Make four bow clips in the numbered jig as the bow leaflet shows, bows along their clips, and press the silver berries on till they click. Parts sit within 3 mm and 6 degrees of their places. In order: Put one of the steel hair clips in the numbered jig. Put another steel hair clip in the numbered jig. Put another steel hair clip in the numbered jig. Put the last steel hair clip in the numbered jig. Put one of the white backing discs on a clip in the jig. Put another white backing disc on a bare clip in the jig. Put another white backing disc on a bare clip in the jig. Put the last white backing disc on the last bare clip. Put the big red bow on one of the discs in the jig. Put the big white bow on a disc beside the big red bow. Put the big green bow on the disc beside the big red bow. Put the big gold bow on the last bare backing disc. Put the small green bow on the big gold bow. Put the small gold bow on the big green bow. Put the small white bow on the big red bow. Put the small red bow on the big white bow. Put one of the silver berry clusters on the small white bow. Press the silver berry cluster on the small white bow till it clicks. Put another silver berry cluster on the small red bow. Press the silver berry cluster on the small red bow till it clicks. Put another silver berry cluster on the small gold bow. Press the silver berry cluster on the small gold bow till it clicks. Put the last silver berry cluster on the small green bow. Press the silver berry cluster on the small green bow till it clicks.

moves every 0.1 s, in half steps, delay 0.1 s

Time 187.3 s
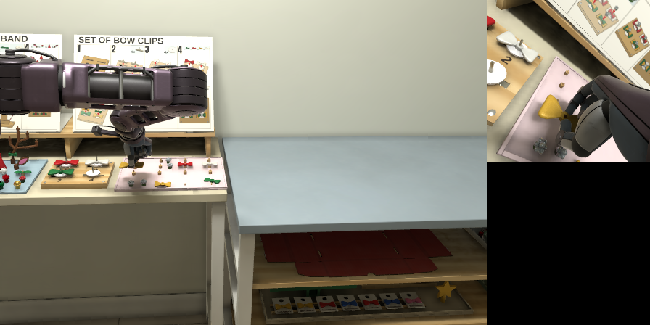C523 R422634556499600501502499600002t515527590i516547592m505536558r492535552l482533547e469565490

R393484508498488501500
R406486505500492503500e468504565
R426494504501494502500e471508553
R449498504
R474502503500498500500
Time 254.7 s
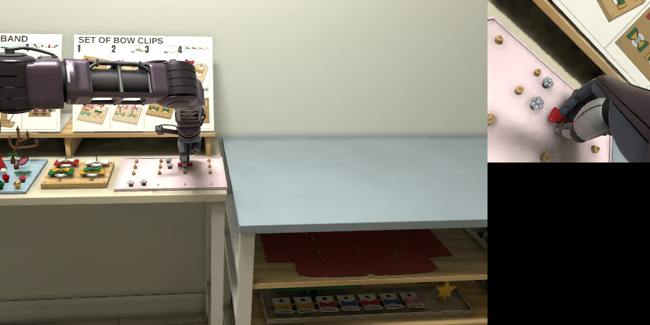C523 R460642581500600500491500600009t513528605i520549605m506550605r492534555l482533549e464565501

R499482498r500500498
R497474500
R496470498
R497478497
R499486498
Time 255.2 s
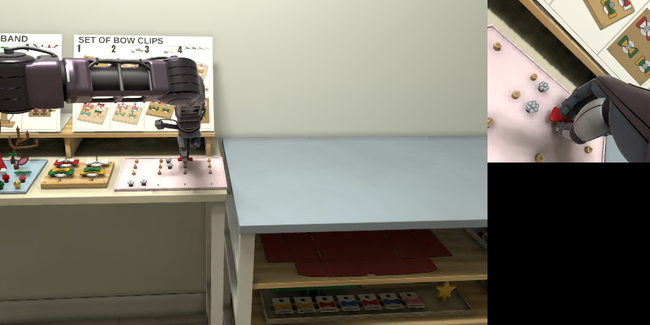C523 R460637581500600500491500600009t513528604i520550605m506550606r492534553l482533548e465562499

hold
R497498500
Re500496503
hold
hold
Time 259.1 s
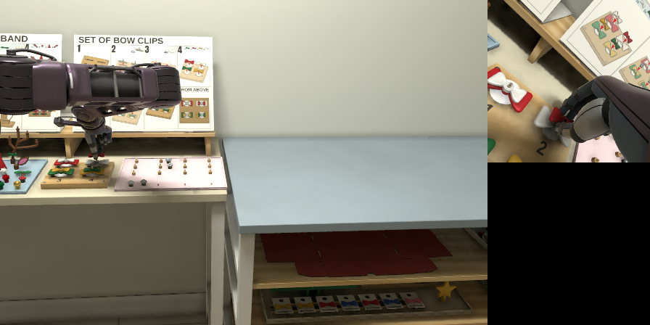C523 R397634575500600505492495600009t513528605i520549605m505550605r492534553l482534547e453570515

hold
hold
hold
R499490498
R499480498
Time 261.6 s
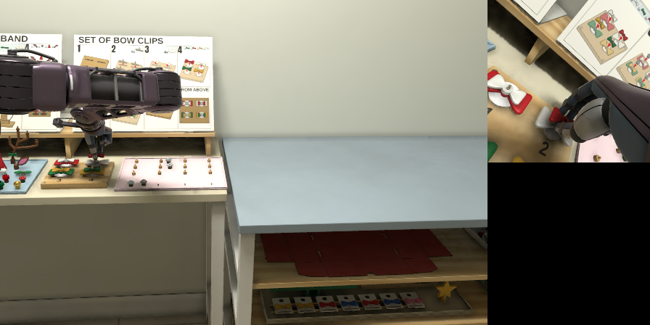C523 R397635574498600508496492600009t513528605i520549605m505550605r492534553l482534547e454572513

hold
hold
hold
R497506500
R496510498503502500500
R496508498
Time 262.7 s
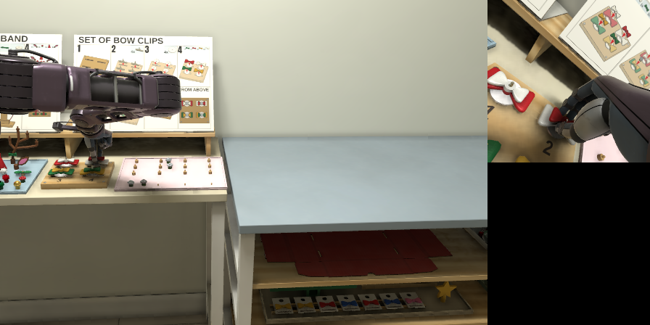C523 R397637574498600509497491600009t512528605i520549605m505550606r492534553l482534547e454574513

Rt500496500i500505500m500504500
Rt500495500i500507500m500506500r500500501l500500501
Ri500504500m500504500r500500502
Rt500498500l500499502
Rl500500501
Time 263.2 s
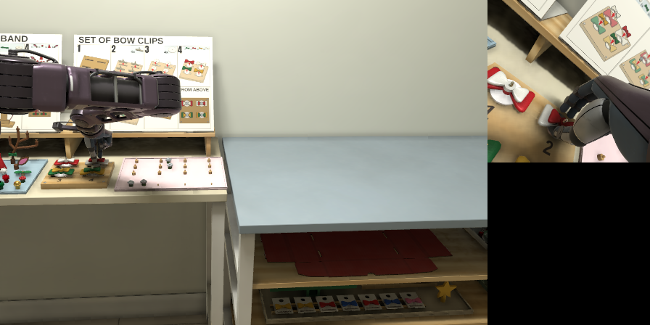C523 R397637574498600509497491600020t512523605i520555605m505556605r492534555l482533549e454574513

Rr500500501l500500501
Rl500500501
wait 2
R510482502500498500500t500497500i500503500m500503500
R529466507499496498500e518464488
R561472514497494500500e530458473
R589492520496490498500e532462466
R607508523493484498500e529466466
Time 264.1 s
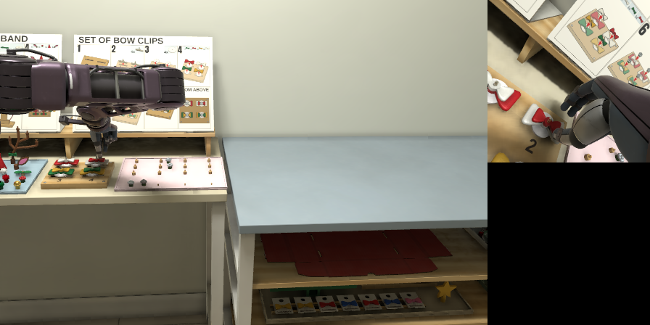C523 R405632576498600507494493600026t512520605i520558605m505559606r492534555l482533550e459567509

R611510525493482498500e521462475
R608510525493482498500
R607510526493482498500
R601508525495484497500e500482500
R592504523497488497500e502510499
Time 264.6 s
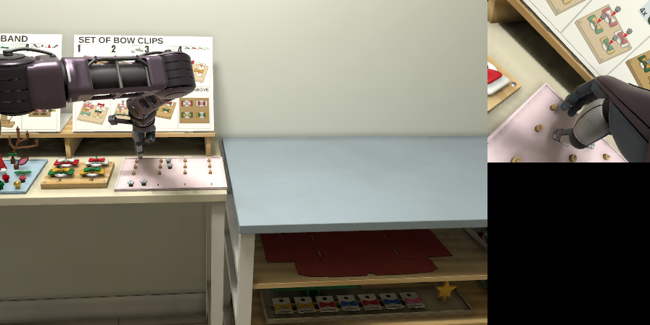C523 R433635583499600501478499598026t512520605i520558605m505559606r492534555l482533550e461559506

R572506516497490500500e504528492
R552504509e502526496
R525502505500496500500e500516497
Re500504497
R499500498
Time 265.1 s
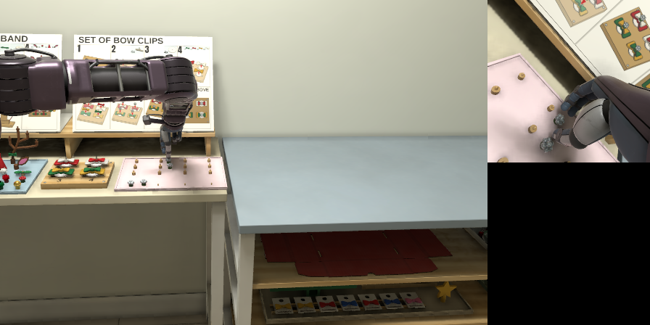C523 R447636586499600500473500596026t512520605i520558605m505559606r492534555l482533550e462564505

hold
hold
R496508508499500498500
R495518519
R494522518
R496520508
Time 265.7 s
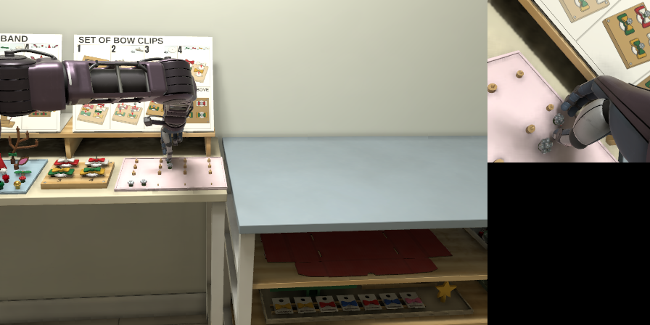C523 R447639589500600499473501596026t512520605i520558605m505559606r492534555l482533550e459566508

R498516501502500499500
R499514498
hold
hold
hold
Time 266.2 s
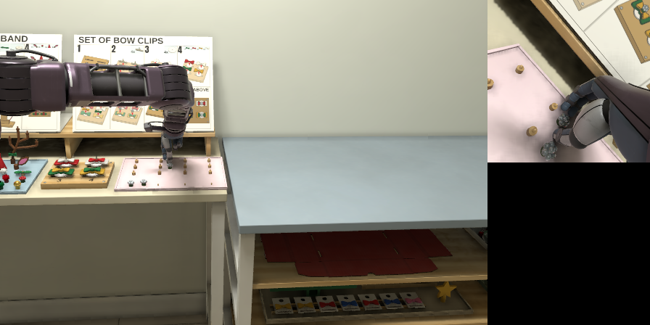C523 R447642589500600500473500596026t512520605i520558605m505559606r492534555l482533550e459568509

Rt501507500i500496500m500494500
hold
Rt500507500i500495500m500494500
Rt500506499i500495500m500494499
Rt500506499i500495500m500494499
Rt500501500i500495500m500499500
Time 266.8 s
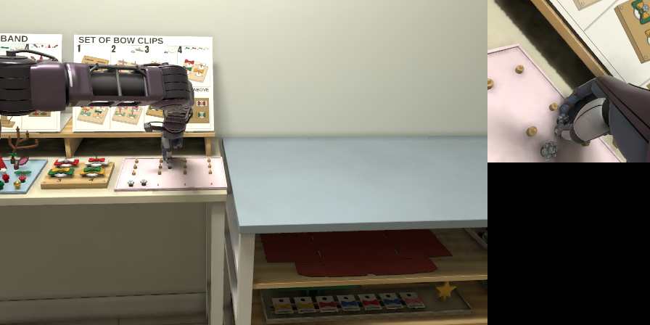C523 R447642589500600500473500596013t513527605i520552605m505552606r492534555l482533550e459568509

Rt500504499i499499500m500498499
Rt500506498i499500499r500500498l500500499
R497498500l500500498
R497488500t500505499i500499499r500500498
R497476500r500501498
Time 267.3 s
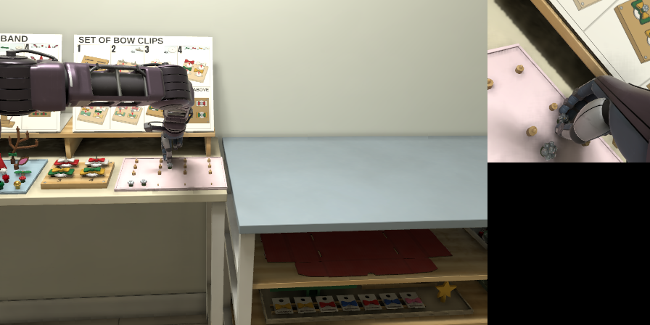C523 R447642589500600500473500596012t513528604i520553605m505552606r492534554l482533548e459568509

R499468498
R497470497
R497480500
R497490500
hold
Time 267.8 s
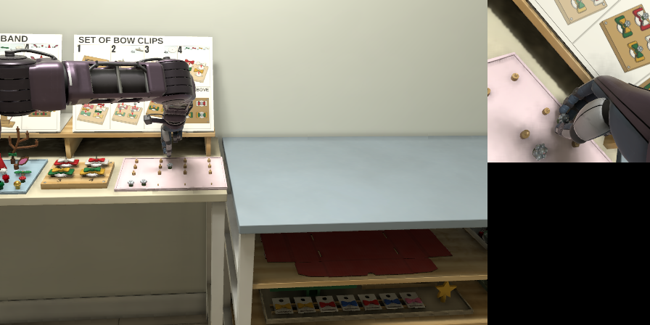C523 R447636589501600500473500596012t513527605i520552605m505552606r492535552l482533548e460565508

hold
R474496493500502500500
R450494487503504500500e500466503
R421490480504508502500e500462503
R403488474504510502500
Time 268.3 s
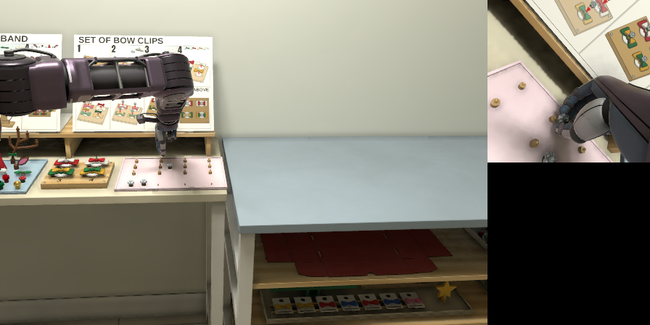C523 R439635587500600501475499597012t513527605i520552605m505552606r492535552l482533548e460560508

R391488471505514503500
R390486474507516505500e504532492
R390486474508516506500e497544500
R393484474509516505500
R390484474509516505500
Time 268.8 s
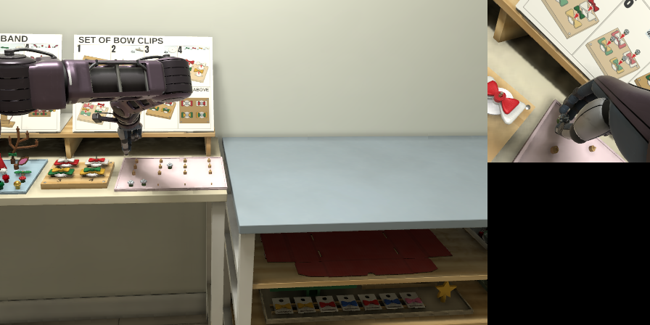C523 R412632580497600507487493599012t513527605i520552605m505552606r492535552l482533548e459566508

R390486474508516504500
R390488474507514505500
R393488474507514505500e451522551
R402488475505512503500e448510553
R414490477504510502500e447510549
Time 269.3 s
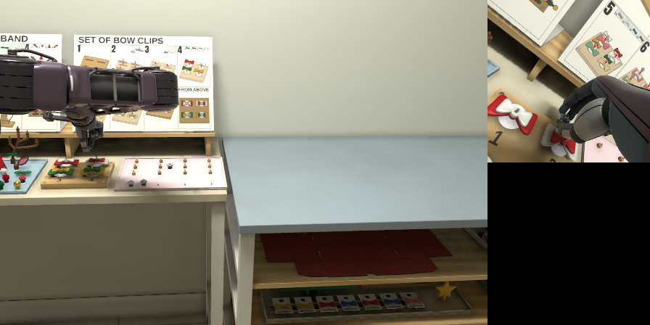C523 R386629574494599513500487599012t513527605i520552605m505552606r492535552l482533548e449572519

R436498482
R456502487501502502500
R476502493
hold
hold
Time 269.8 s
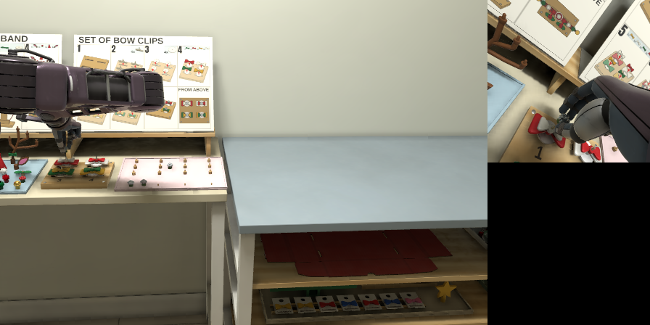C523 R376629571494599515503485599012t513527605i520552605m505552606r492535552l482533548e443575524

hold
hold
hold
R500500500
hold
hold
R497500500
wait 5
R497500500490504498500e489476515
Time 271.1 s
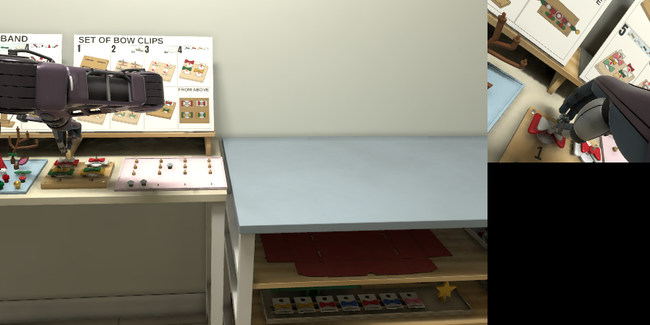C523 R377629572494599515503486599012t513527605i520552605m505552606r492535552l482533548e443575523

R497500503478506495500e479452528
R495498504471506493500e473438533
R497498503472506494500e473444527
R497496500482504497500
hold
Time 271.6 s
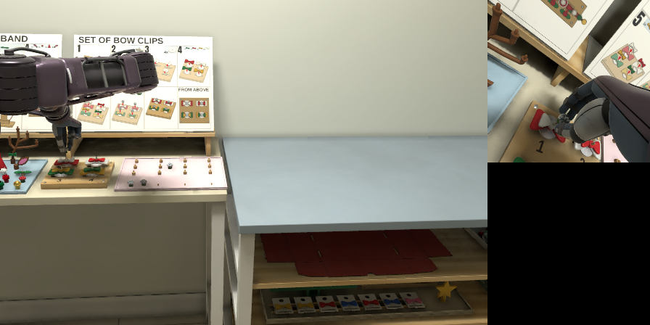C523 R376629572498600496507504600012t513527605i520552605m505552606r492535552l482533548e437564529

hold
R500500500499500498500
hold
hold
R497498500
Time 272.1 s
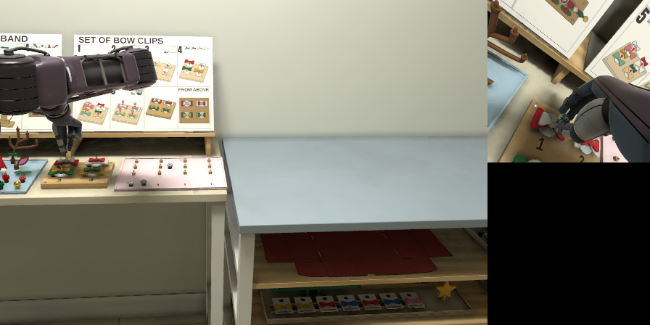C523 R376629572498600494507506600012t513527605i520552605m505552606r492535552l482533548e437564530

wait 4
R497510497506498501500
R497518497510496500500
R499520498
R500512500
R501508502502500499500
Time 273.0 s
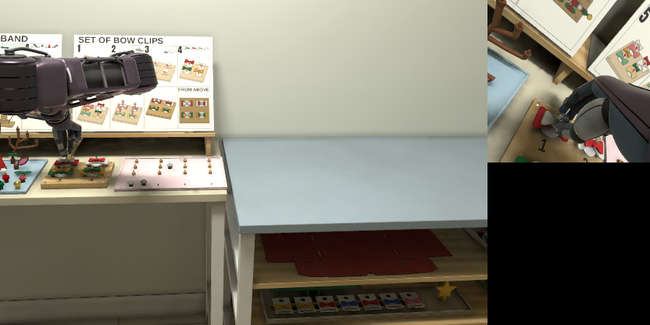C523 R377632572499600499506501600012t513527605i520552605m505552606r492535552l482533548e437566529

R501506502
R500506500
R497504500
hold
hold
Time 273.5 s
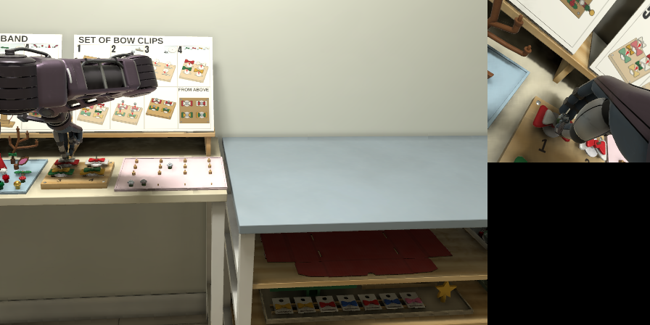C523 R377633572499600499506501600012t513527605i520552605m505552606r492535552l482533548e437567529

R499500498
hold
hold
hold
R497500500t501502499i500499500m500498499
R496502498t500501500i500499500m500499500
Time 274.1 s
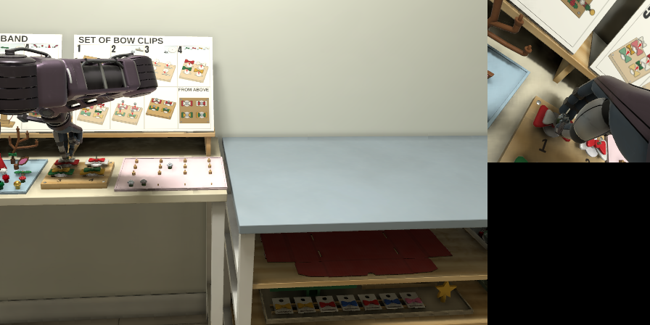C523 R377634572499600499506501600012t513527605i520552605m505552606r492535552l482533548e437568529

Rt500498500i500502500m500502500
Rt500496500i500505500m500505500
R499492498t500496500i500505500m500505500
R499484498t500496500i500502500r500500501
R498480501r500500502l500500501e498476504
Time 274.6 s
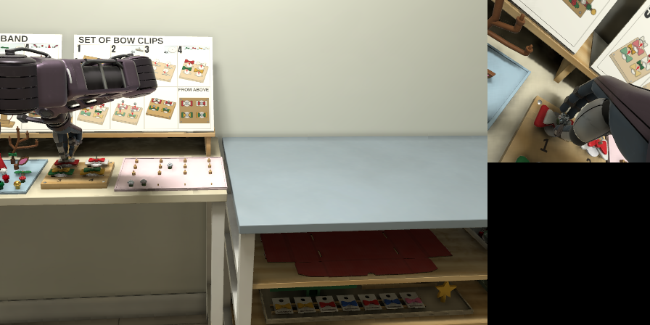C523 R377633572499600499506501600021t513523605i520557605m505556606r492535552l482533548e437567529

R498482501502500499500e495470507
R497488500r500500502l500500501
Rl500500501
hold
Rt500500499r500499501l501500501
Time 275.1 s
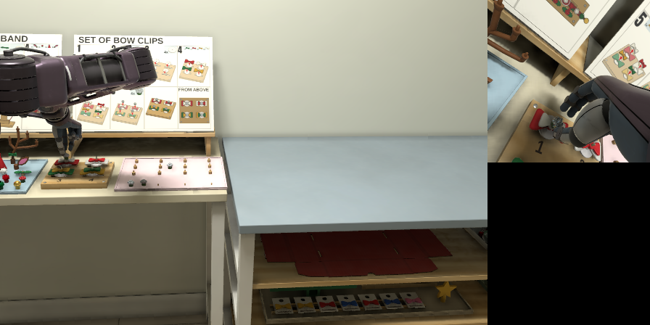C523 R377630572499600500506500600023t513522604i520556605m505557606r492534555l482533550e437563530

hold
Rt500506500i500496500m500494499
Rt500504500
Rt500504500i500495500m500494499
Rt500504500i500495500m500495500
Rt500504500i500495500m500496500
Rt500504500i500496500m500497500
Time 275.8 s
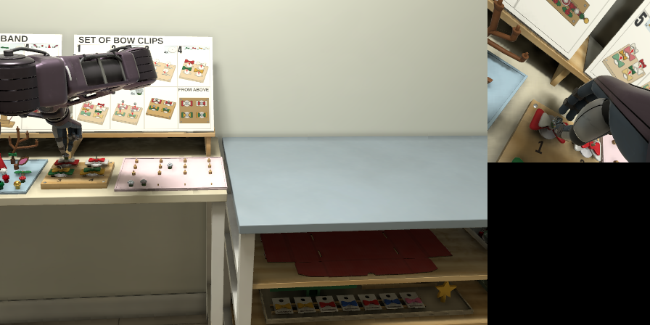C523 R377630572499600500506500600010t513527604i520550605m505549605r492534556l482533550e437563530

Rt500501500i500499500m500499500
Rt501509497i499496498m500496498r500500499l500500499
Rt500502500i500499500m500499500r499500500l500500501
Rt500507498i499496499m500497499r500500499l500500499
Rt501512495i499494498m500495498r500500498l500500498
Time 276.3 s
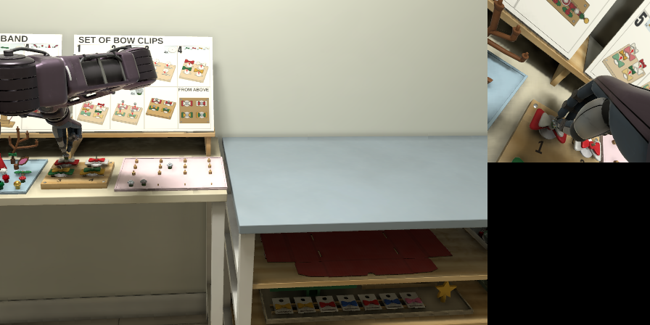C523 R377630572499600500506500600000t513534603i520546605m505546604r492534555l482533550e437563530

Rt499497501i500501501m500501501r500500501l500500501
R499502498t500495502r500500501l500500501
R499506498499500498500i500502501
R499510498t500498501
R497510500
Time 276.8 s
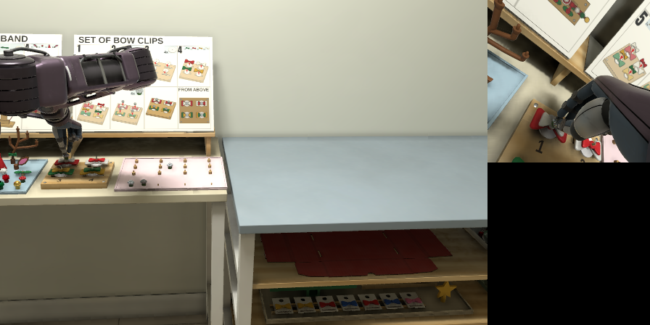C523 R377631572500600500506500600001t513532604i520546606m505546605r492534555l482533550e437564530

R496512498
R496516498m500502501
R497520497
R497524497
R496524498t500501500m501503503
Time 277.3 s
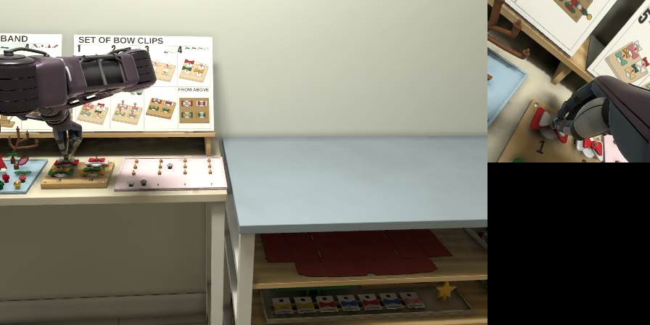C523 R377632572500600500506500600002t513531605i520546606m505545603r492534555l482533550e436565530

hold
Rt500502500m501504504
R497522497497500500500t500503499m501505504
Rm501505505
Rm501506505
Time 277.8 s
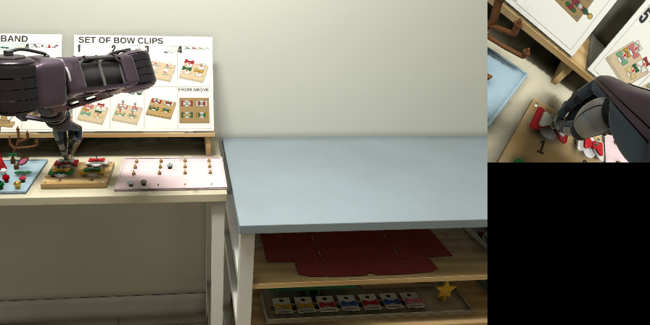C523 R377632572500600501506499600002t513531605i520546605m505545603r492534555l482533550e436565530

hold
Rt500504499m501507505
R497516497i501501500m501508506
R497508497496500501500
R497504497m501508506
R496500498m501508505
R496490498t500502500i499499500m500498499
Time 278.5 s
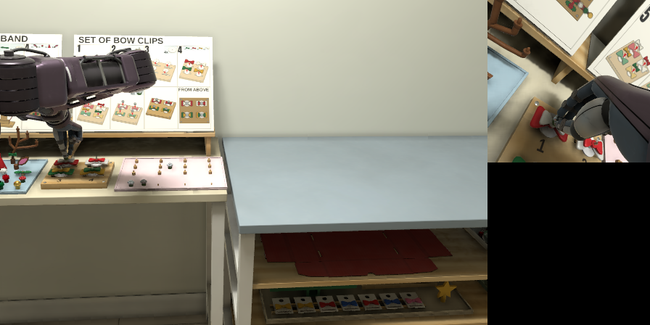C523 R377632572500600499506501600004t512533604i521548606m506552609r492534555l482533550e436565530

R497486500m499495496
R499482498t500500501m499494496
R499482498t500498501
R499486498m500499499
Rt500498500
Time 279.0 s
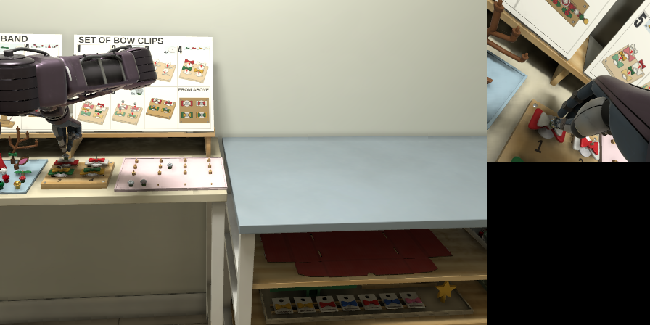C523 R377629572500600499506501600001t512533605i520547606m505547606r492534555l482533550e437563530

hold
hold
R497500500
R497504500t500490500i500510500m500510500
R496510498e498502501
R496512498501500502500e494504502
